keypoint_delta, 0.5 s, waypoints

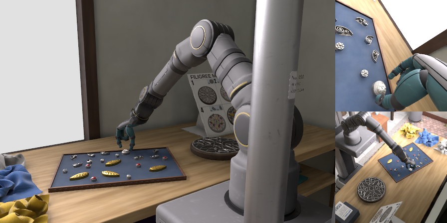R -149 337 992, -2 100 1, -81 -2 58, 23, tips 13 15 104, 13 64 105, 5 37 62. Base. Camera 373, 0 21 98, 100 0 0

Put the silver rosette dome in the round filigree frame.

R501517500504501498496501503t500500500i500500500m500500499 B500500500
